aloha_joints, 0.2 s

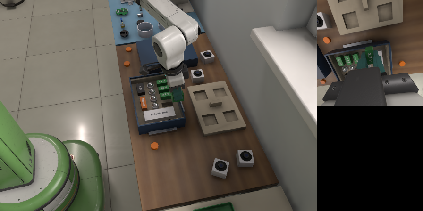R joints -63 53 122 121 -35 -84 -67, 598 -79 108, 15 -1 -99, -5 -100 0, 19. Torso joints 598. Base. Camera 404 -672 832, 13 61 -78, 97 -24 -2
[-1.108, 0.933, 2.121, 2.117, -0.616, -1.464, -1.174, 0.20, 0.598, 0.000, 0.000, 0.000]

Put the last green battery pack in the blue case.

[-1.198, 0.970, 2.237, 2.139, -0.575, -1.395, -1.182, 0.00, 0.598, 0.000, 0.000, 0.000]
